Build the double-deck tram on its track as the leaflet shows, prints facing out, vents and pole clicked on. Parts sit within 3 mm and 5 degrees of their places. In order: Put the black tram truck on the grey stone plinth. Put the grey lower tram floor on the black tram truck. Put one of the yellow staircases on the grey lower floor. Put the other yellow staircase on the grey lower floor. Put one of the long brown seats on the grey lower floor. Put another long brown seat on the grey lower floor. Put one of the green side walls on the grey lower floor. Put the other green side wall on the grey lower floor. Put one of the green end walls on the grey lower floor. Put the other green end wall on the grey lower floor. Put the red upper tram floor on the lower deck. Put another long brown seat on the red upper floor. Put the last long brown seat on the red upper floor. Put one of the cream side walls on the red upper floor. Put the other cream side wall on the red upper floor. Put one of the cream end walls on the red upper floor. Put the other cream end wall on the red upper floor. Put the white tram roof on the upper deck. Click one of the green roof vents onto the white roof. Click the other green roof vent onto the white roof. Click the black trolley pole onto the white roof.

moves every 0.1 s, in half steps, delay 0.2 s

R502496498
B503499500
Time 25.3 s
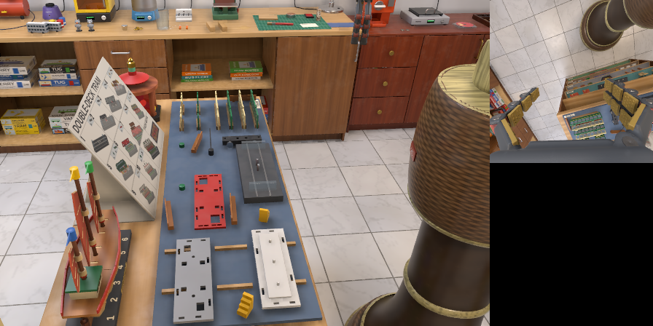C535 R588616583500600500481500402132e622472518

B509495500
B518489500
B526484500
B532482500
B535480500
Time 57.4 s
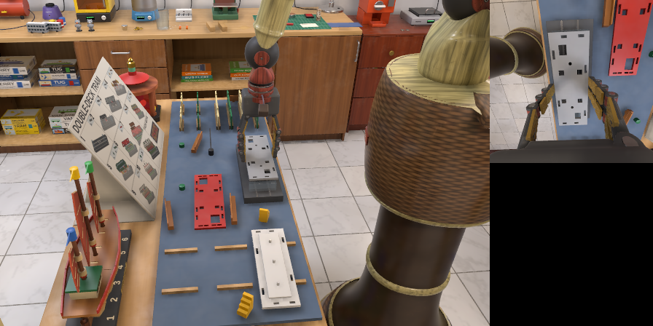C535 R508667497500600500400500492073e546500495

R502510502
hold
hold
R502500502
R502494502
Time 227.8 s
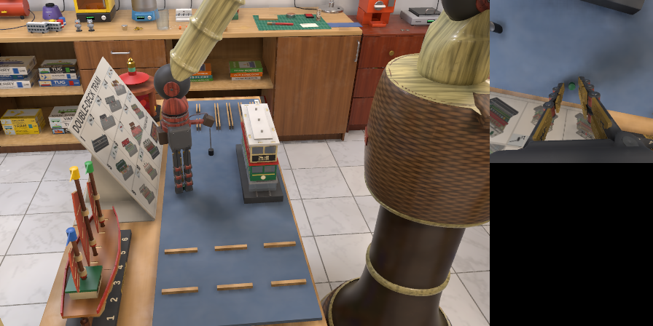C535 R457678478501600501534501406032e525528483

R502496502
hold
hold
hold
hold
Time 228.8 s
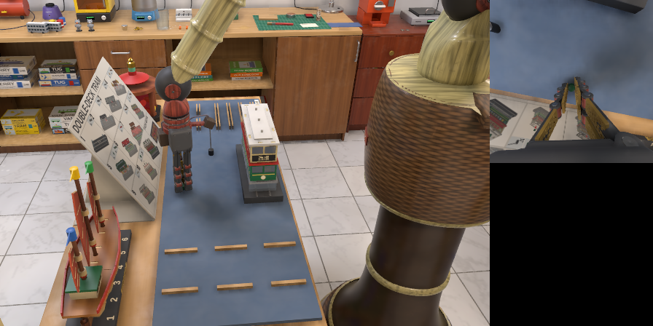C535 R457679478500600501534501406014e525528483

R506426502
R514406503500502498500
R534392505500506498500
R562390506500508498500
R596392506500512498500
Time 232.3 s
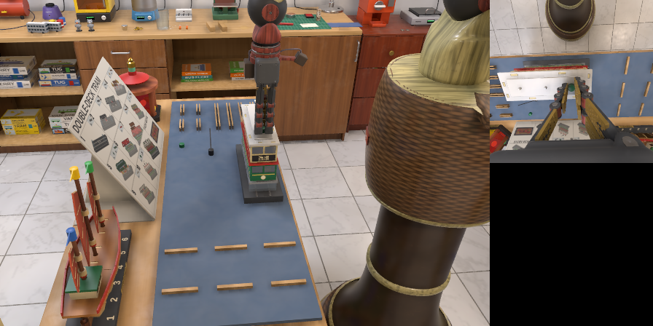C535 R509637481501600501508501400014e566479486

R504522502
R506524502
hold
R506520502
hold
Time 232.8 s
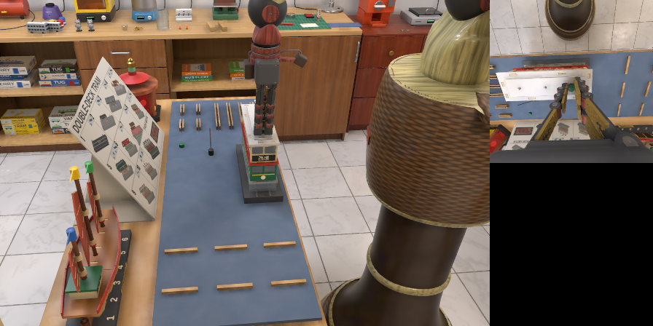C535 R509638481500600500508500400014e565480486

hold
R508512502502500500500
R506506502
R506500502
R506496502500500500512
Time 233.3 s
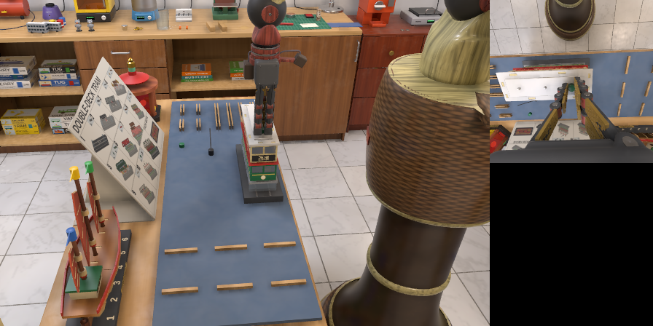C535 R509638481500600501508500400013e565480486

R506494502
hold
hold
R504496502
hold
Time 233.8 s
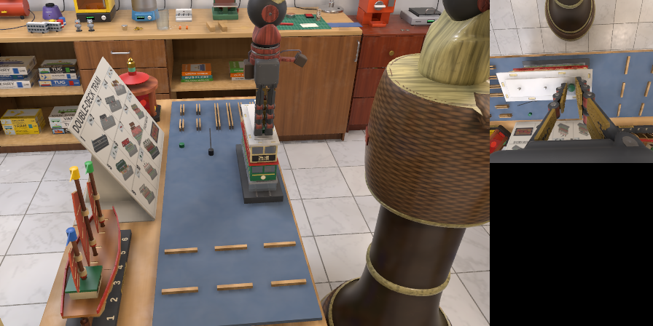C535 R509638481501600501508500400022e566480486

R502494502
R502480502
R502468502
R502466502
R498476506500500500507
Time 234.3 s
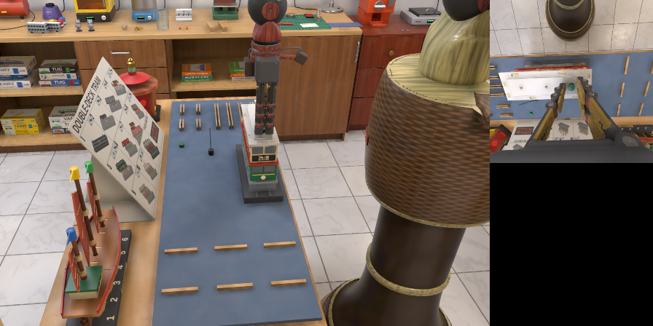C535 R509636481501600501508501400025e567479486

R481486521500502500500
R459496538500506500500
R434510559500510500500
R417526575500512500500
R405550586500512500500
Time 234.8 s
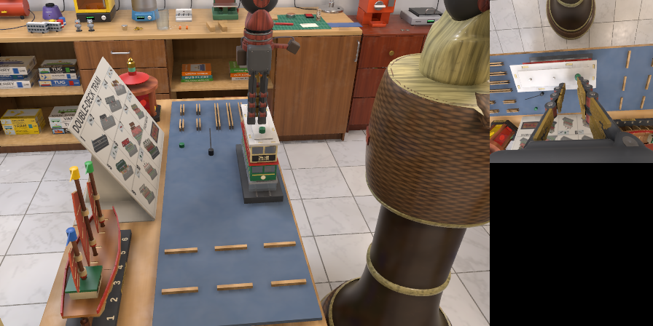C535 R505631484500600501506501400027e567477488

R403570588500512500500
R403584588500514502500
R403586588500514502500
R403588588502512504500
R403588586502512504500
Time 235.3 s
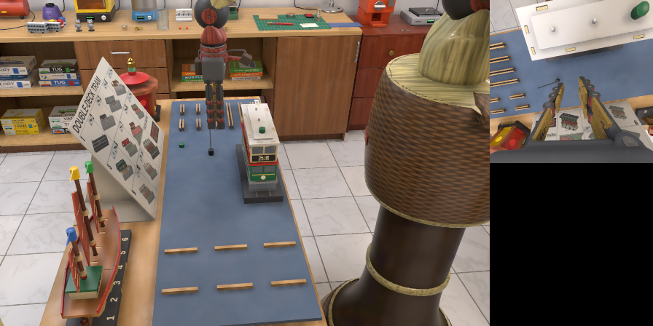C535 R477649508502600499494500400032e545495500

R413584580502512504500
R425576569500510504500
R450556546500508504500
R473532525
R490510510
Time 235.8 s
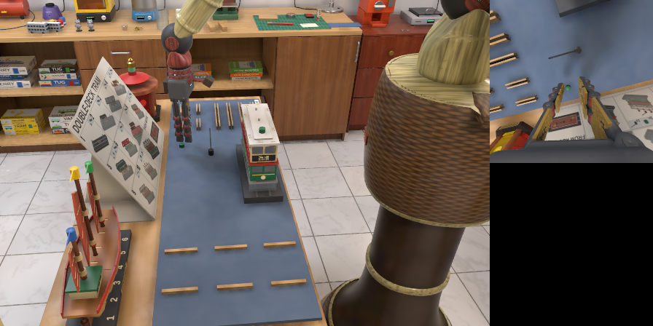C535 R454671529502600499484499401032e527524512

hold
hold
hold
R500498500
hold
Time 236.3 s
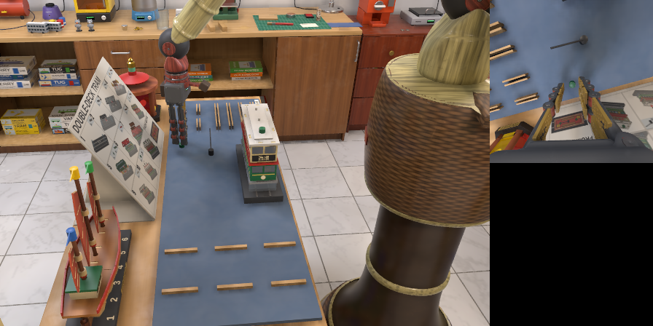C535 R452674531501600500482500402032e525530514

R500496500
R502496498
hold
R502496500
hold
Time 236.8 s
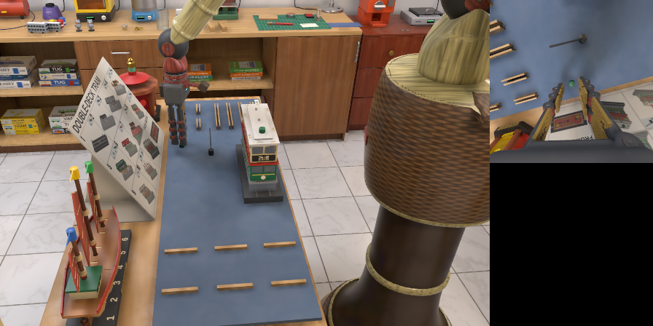C535 R452674531501600500482500402032e525530514

hold
R502506502
R504516502
R504520502
R502514502500500500468
R502508500
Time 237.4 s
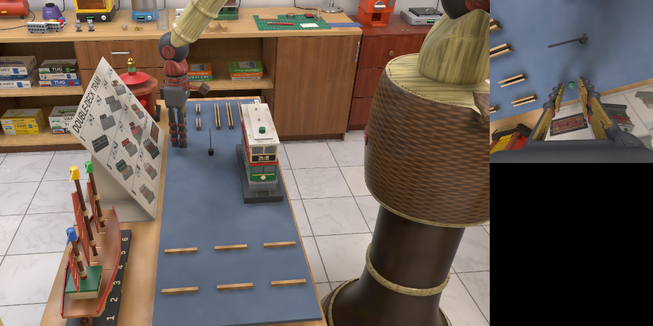C535 R452677531501600500482500402032e524532514

R504502500
hold
hold
hold
hold
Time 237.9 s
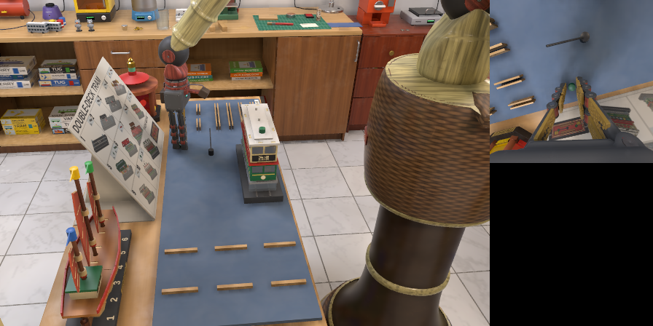C535 R452679531501600500482500402018e524534514

hold
hold
hold
R504496502
hold
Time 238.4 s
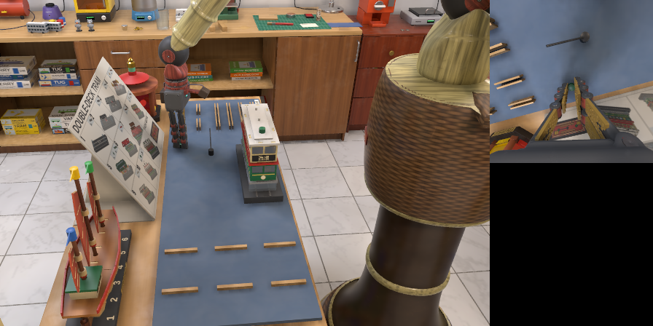C535 R452679531501600500482500402013e524534514

hold
hold
R502480500
R504458500
R514426497
R532406491
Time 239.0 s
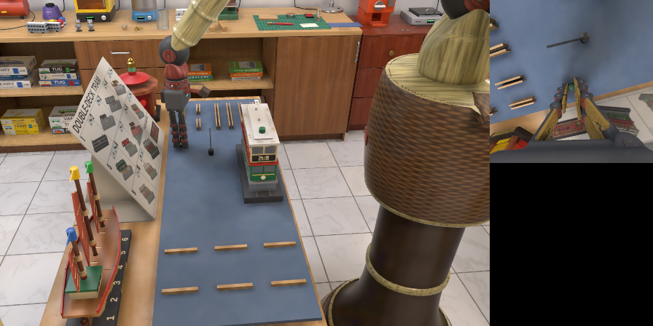C535 R452678531501600500482500402013e524533514

R561392480
R589392470
R609396462
R616400457
R622404455
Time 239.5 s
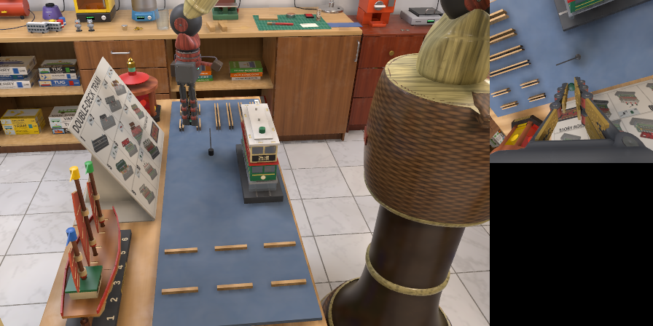C535 R461658528500600500482500402013e536509511

R626406457
R622428459
R611456462
R581482471
R545494484
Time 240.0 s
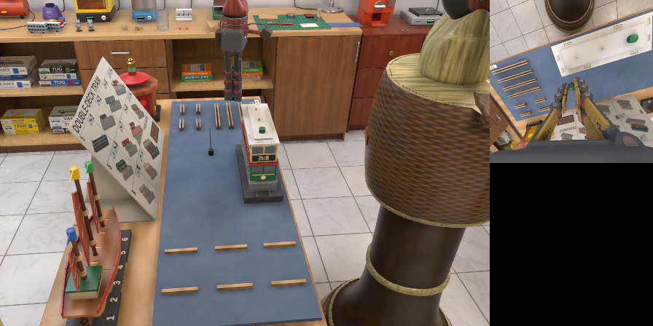C535 R495631515499600500483500402013e562481503

R522502495
R508506500
R504504502
hold
R506498500500500502500
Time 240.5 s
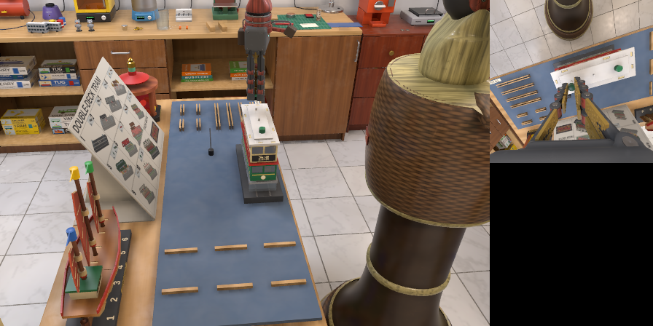C535 R506630511501600500482500402013e569477500

hold
R502498502
hold
hold
hold
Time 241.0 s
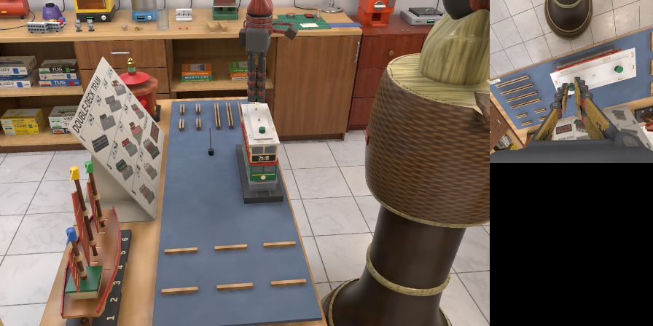C535 R507630510500600500482500402013e569477500

hold
R502504502
R502512502
R502518502
R502518502
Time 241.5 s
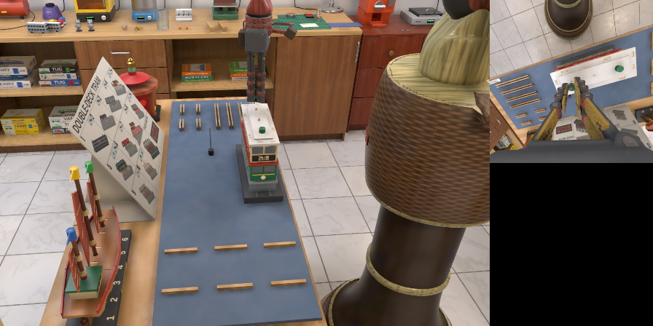C535 R506631511500600500482500402013e568477501

R502514502
R504512500
R504510500
R506512500
hold
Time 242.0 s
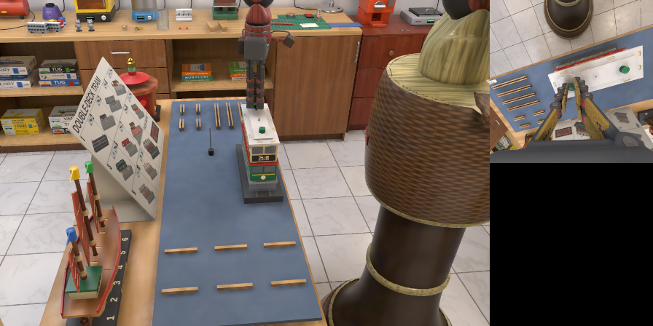C535 R506635511500600500482500402013e565480501

hold
R506504502
R506496502
R506494500
hold
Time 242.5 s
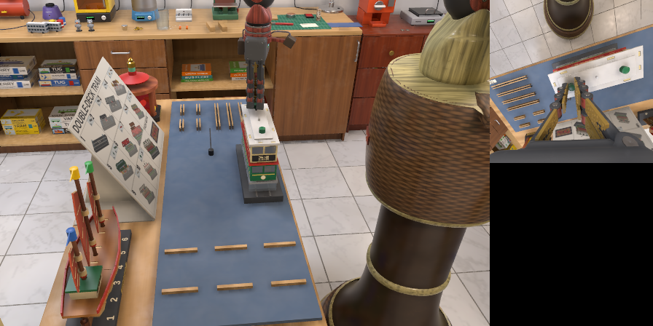C535 R506635511500600500482500402013e565480501

R506498500
R504504502
R502508502
R502508502
R502504502
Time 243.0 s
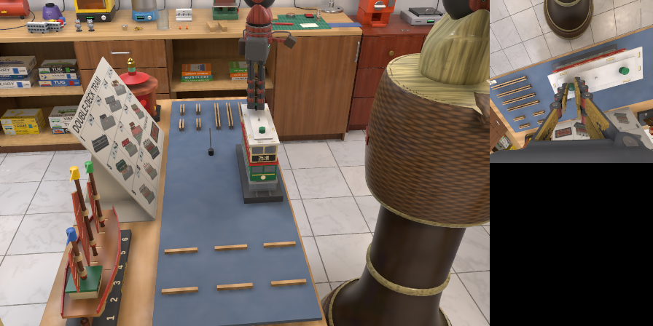C535 R507636510500600500482500402013e565480501

hold
hold
R504506502
R504512502
R504518502
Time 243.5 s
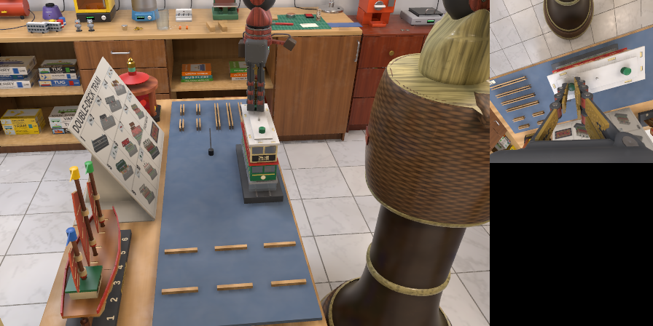C535 R506637510500600500482500402013e564481501

R504522502
R504522502
hold
hold
R504516502
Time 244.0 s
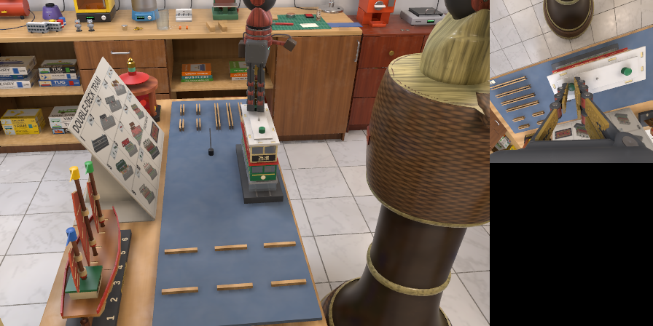C535 R507637510500600500482500402013e564481501

R504510502
R504504502
R504500502500500500512
R504498502
hold
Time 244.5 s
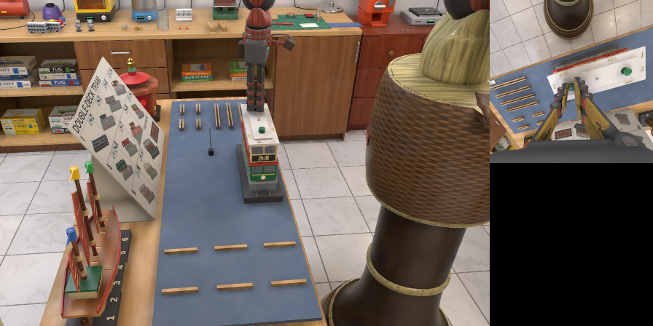C535 R506637510501600500482500402013e564481501

hold
hold
hold
R504494500
R504480500
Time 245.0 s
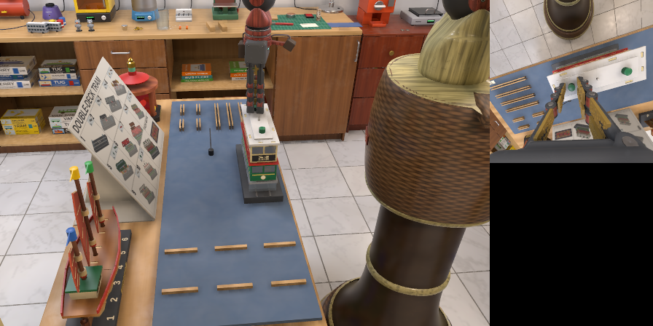C535 R506637511501600500482500402025e564481501

R502464502
R496456504500492500500
R490462506500482500507
R476476509500462500500
R465492513500442500500
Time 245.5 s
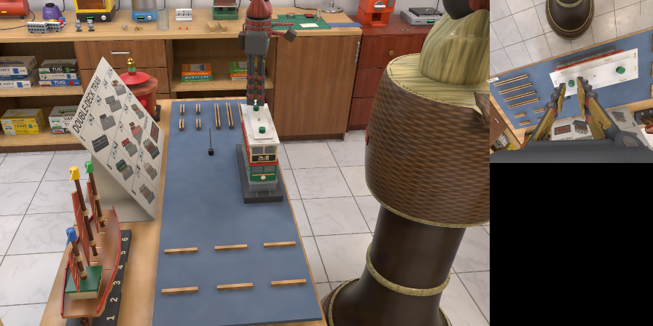C535 R506631511500600500486500401025e568478501

R455500516500424500500
R447500518500414500500
R447504520500408500500
R449516520500408500500
R449540518500408502500
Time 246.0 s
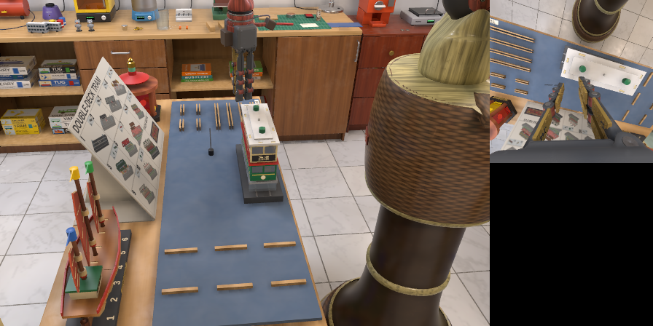C535 R494630514501600500547499412032e563480502

R447564516500408502500
R447582516500410502500
R451588516500416502500
R462590512500432502500
R474590509500450504500
